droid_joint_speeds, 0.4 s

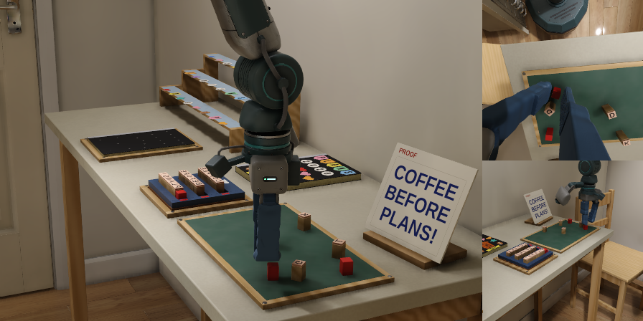R joints 21 49 108 0 23 20, 515 -183 43, 0 0 -100, 66 75 0, 21. Torso joints 266. Camera -233 -922 502, 66 69 -30, 73 -69 0

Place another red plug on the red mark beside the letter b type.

[0.00, 0.11, -0.03, 0.00, -0.07, 0.00, 0.77, 0.000]
